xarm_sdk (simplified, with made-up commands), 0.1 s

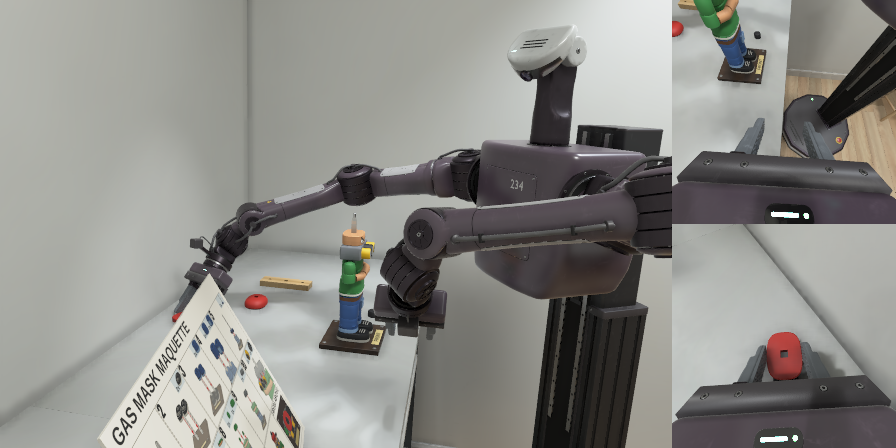R 715 -403 18, 57 41 -72, 58 -82 0, 49. L 358 76 142, -34 -61 -72, -87 49 0, 55. Base. Camera 764 897 536, -30 -93 -22, -95 30 3
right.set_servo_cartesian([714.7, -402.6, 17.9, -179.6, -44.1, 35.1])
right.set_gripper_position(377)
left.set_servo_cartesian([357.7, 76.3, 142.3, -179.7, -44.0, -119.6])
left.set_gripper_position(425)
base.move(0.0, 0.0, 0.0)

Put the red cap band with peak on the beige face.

right.set_servo_cartesian([713.5, -403.0, 35.3, -179.7, -44.2, 35.1])
right.set_gripper_position(304)
left.set_servo_cartesian([357.7, 76.2, 142.3, -179.7, -44.0, -119.7])
